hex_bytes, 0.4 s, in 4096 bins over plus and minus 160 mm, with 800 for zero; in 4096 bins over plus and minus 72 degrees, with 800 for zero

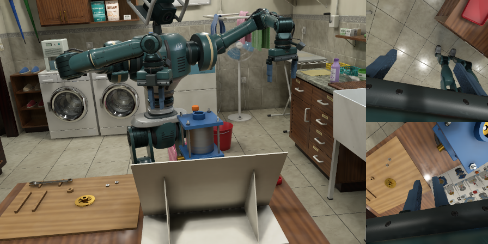R -107 306 1077, 0 100 0, 97 0 -23, 22. L 395 295 1353, 0 100 0, -92 0 -39, 110. Base. Camera 1463, -2 33 95, 100 6 0

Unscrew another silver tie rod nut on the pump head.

7B6BFF833803803A5ECDD800800800800800800000800800800
